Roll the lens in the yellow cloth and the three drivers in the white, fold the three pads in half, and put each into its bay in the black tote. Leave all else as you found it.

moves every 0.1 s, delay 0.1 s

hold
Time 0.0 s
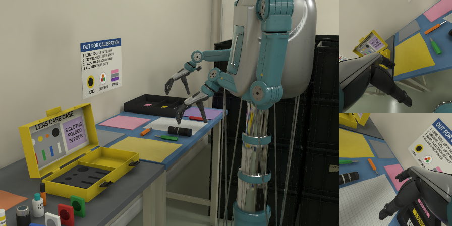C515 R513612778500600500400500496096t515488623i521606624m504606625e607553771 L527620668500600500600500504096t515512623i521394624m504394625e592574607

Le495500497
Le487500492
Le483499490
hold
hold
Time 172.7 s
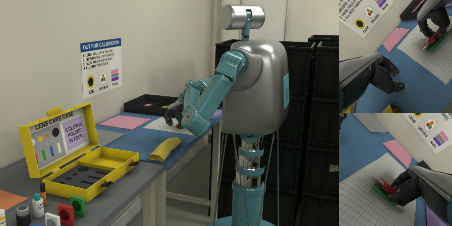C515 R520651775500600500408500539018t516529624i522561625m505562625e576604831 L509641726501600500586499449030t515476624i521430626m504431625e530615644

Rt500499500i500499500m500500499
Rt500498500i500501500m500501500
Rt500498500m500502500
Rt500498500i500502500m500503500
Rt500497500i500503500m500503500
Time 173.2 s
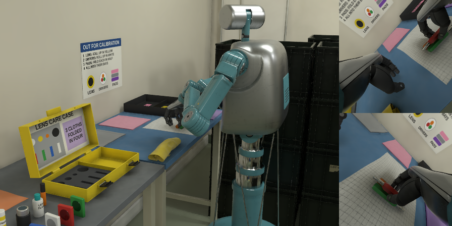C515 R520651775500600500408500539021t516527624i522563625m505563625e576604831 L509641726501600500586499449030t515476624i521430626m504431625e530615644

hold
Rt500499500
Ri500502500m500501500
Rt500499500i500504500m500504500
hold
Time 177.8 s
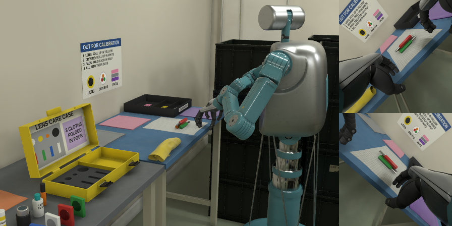C515 R562647778489599505407488536045t515517624i521577625m504577625e626600832 L547646731490599506587511452041t515481624i521425626m504425625e577619646

R494507509502498504500m500502500 L489508514502499504500t500504500i500497500m500497500
R494507509502499504500t500497500i500502500m500502500 L490508514502499504500t500502500
R494507508501499504500 L491508512502499504500t500503500i500497500m500497500
R495507507501499504500i500502500m500502500 L491508511502499504500
R495507506501500503500 L492508509502499503500t500503500i500498500m500498500
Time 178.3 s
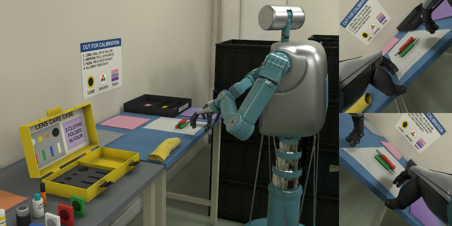C515 R559651783481598507408480533051t515514624i521580625m504580625e629601834 L541650739482598509587520454048t515485624i521421626m504421625e578622651

R496507505501500502500t501499500 L494507508502500502500i500498500m500498500
R497506504500499502500 L496507506501500502500
R498506503500500502500e500499501 L497507504
R499506501 L499506502e499499500
R499506500 L499506500501500500500
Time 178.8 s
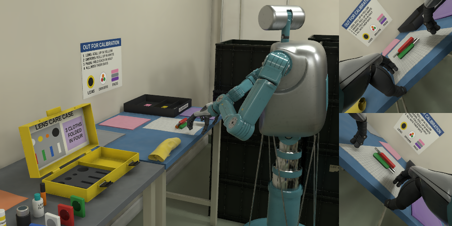C515 R557654786477597508408476532054t515513624i521581625m504581625e631601835 L538654743478597511586524455054t515487624i521419626m504419625e579623654

R499506500 L499506499
R499506500 L500507500
R500506500 L500506501
R500506500 L499506500
R500505500 L500504500
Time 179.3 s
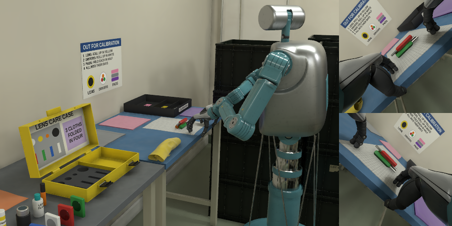C515 R556657786476597508409475532054t515513624i521581625m504581625e631602834 L538657743478597511586525456054t515487624i521419626m504419625e579623654

R500503500 L500503500
hold
L500502500500500500500
Lm500501501
hold
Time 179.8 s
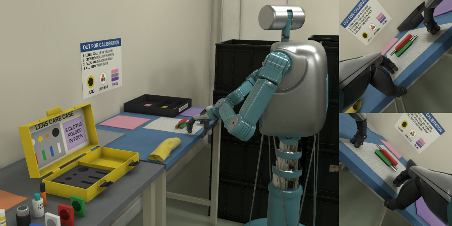C515 R556659786476597508409475532054t515513624i521581625m504581625e631603833 L538659743478597512586525456054t515487624i521419626m504419625e580623654

Rt500502500i500498500m500498500 Lt500498500i500502500m500502501
R501501500500500501500t500504500m500499500 L501502499500500500500t501496500m500501500
R502501499t500503500i500498500m500498500 L502502499500500501500t500498500m500502500
R502501499501500501500m500499500 L503502499500500501500t500497500i500502500
R502501499501500502500t500508500i500494500m500496500 L504502499501500501500t501492499i500506499m500505499
R503501498501500502500t500503500i500496500m500495500 L504502499501500502500t500497500i500504500m500506500
